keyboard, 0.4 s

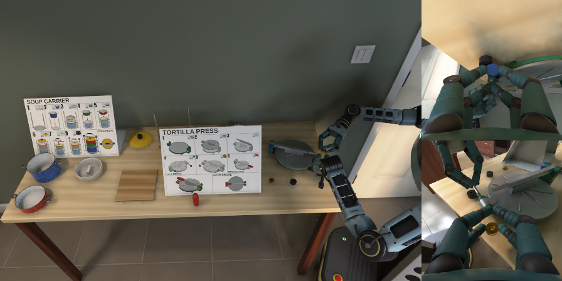R 499 1032 954, -66 47 -59, -67 0 74, 0, tips 19 -5 130, 19 9 131, -19 19 131, -19 -18 131. L 448 1030 834, 14 79 60, -95 -5 29, 15, tips 18 17 130, 19 -14 130, -19 -5 131, -19 4 131. Base. Camera 1080, -3 71 70, 100 4 0

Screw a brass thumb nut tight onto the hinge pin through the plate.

L> d1 f2 w2 i1 x14
